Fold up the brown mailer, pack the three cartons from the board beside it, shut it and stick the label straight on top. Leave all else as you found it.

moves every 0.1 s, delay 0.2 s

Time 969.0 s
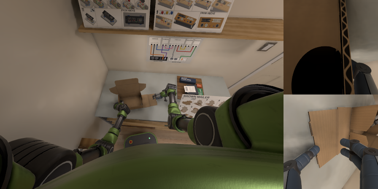C562 R534730360427568495433427485043t500468646i512528647m488528647e552650280 L437733349488574566401497486004t500509643i512488645m488488646e441653241

R489483497t500510499
R487480496t500512499
R485479496t500514498 L500507497
R483481495
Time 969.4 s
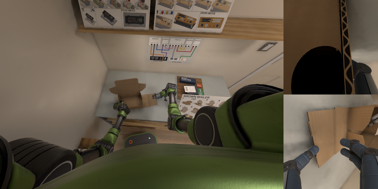C562 R533726360427568495433427485045t500466646i512528647m488528647e551650279 L437733349488574566401497486004t500509643i512488645m488489646e441653240

R480482495t500515498
R477484494t500514498
R474487493
R474490493t500504500
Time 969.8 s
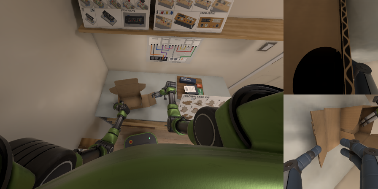C562 R530719360427569495433428484036t500474644i512528647m488528647e550651277 L437733349489574566401497486004t500509643i512488645m488489646e441653241

R479493494t500497502
R487496496t500493503
R500500498t500490503
R517504501t500488503
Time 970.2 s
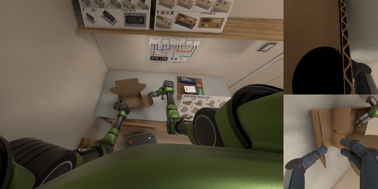C562 R524715359426567494434426485027t500484643i512528647m488528647e550651274 L438733349489574566401498486004t500509643i512488645m488489646e442653241

R531508503t500487503
R539509505t500487503
R535513505t500492501
R524517503t500499500
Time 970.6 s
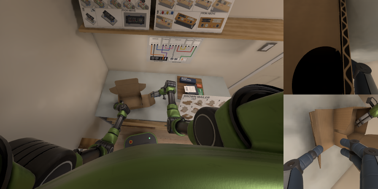C562 R531716360426567494435426485040t500471646i512528647m488528647e551651276 L438733349489574566401497486004t500509643i512488645m488489646e442653241

R513523501t500502499
R506526500500500499500
R503522500
R502514500
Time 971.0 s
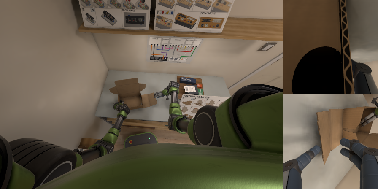C562 R537723361425566494435425485041t500470646i512528647m488528647e553650280 L437733349489574566401497486004t500509643i512488645m488489646e442653241

R501506500
hold
hold
hold
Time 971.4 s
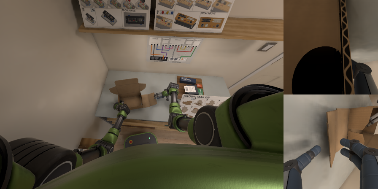C562 R538727361426567494435426485040t500470646i512528647m488528647e553649281 L437733349489574566401497486004t500509643i512488645m488489646e442653241

R494504499t500496500i500504500m500504500
R487507499500499500500t500492500i500509500m500509500
R480507497t500492500
R474502496
R471496495
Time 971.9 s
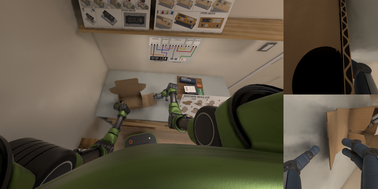C562 R535728360426567493435426485053t500464646i512534647m488534647e553649281 L437733349489574566401497486004t500509643i512488645m488489646e442653241

R469489495
R472477495500501499500
R475465496500502499500
R476457497500503498500
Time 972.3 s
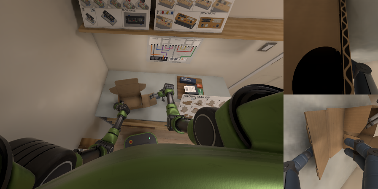C562 R525726359426567493434426485058t500462646i512536647m488536647e550650277 L438733349489574566401497486004t500509643i512488645m488489646e442653241

R475455496500504498500
R470457495500504498500t500501500
R466460494500504499500
R460466494500503499500t500502500
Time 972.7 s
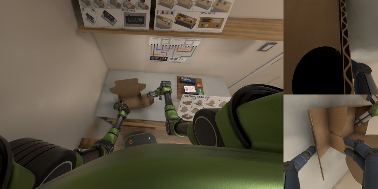C562 R518713358428569496432428487059t500461646i512536647m488536647e549651273 L437733349489574566401497486004t500509643i512488645m488489646e442653241

R456471493500503499500
R453478492500503498500t500503500
R451484492500503498500
R449490491
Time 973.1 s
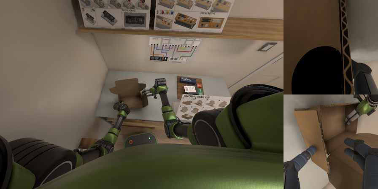C562 R505702356429571499430430490059t500461646i512536647m488536647e547652270 L438733349489574566401497486004t500509643i512488645m488489646e442653241

R451495492500501500500t500502499
R465499494
R481500497
hold
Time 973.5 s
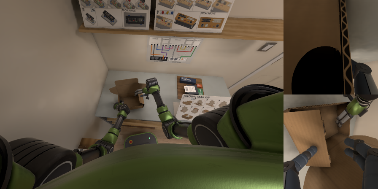C562 R488699354431572501428431491056t500463645i512536647m488536647e543652271 L438733349489574566401497486004t500509643i512488645m488489646e442653241

hold
hold
Rt500500501
Rt500499501
hold
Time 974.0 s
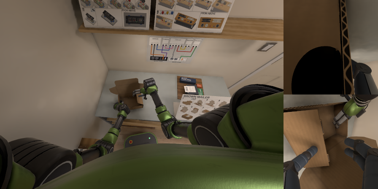C562 R486699354430572501428431491056t500463645i512536647m488536647e543652271 L438733349489574566401497486004t500509643i512488645m488489646e442653241

R501501499
hold
Rt500499500
R500500500t500498500
hold
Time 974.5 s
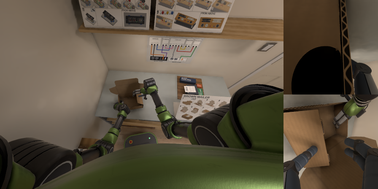C562 R486699354430572501428431491056t500463646i512536647m488536647e543652271 L438733349489574566401497486004t500509643i512488645m488489646e442653241

hold
R522500503499499501500
R544500507497497501500
R562503509496495502500
R567506510495493502500
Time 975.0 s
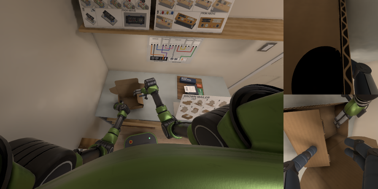C562 R492699354430572500429430491058t500462646i512536647m488536647e544652271 L438733349489574566401498486004t500509643i512488645m488489646e442653241

R568511509496493502500
R567514509497494501500
R567516509498496500500t500501500
R565518510
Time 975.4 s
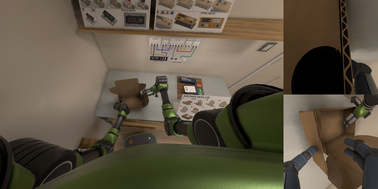C562 R514702357428569491432428490058t500461646i512536647m488536647e548651275 L438733349489574566401497486004t500509643i512488645m488489646e442653241

R554523508
R538528505500500498500
R510530501500500496500
R485527497501500496500
